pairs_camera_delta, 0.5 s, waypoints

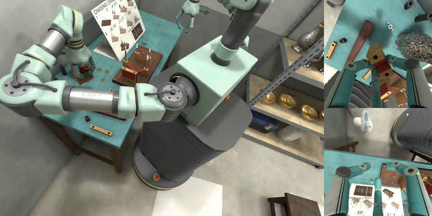R 138 -483 940, -18 53 83, -65 57 -51, 41, tips 0 -29 146, 25 15 146, -25 14 146. L -353 -158 707, -21 52 83, -75 -63 21, 21, tips 0 28 146, 7 -12 141, -6 -12 141. Base. Camera 1522, 18 -53 -83

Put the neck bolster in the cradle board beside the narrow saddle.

R: position x=+1 y=+0 z=+0 rotation rx=+0.0 ry=-0.1 rz=+0.1 grip=+1 thumb thumb_x=+0 thumb_y=+0 thumb_z=+0 index index_x=+0 index_y=-1 index_z=+0 middle middle_x=+0 middle_y=+1 middle_z=+0 | L: position x=+176 y=-103 z=+37 rotation rx=-3.6 ry=+12.1 rz=+19.5 grip=-15 thumb thumb_x=+0 thumb_y=-25 thumb_z=-11 index index_x=-8 index_y=+17 index_z=-9 middle middle_x=+8 middle_y=+17 middle_z=-9 | base forward=+0 left=+0 turn_left=+0.0
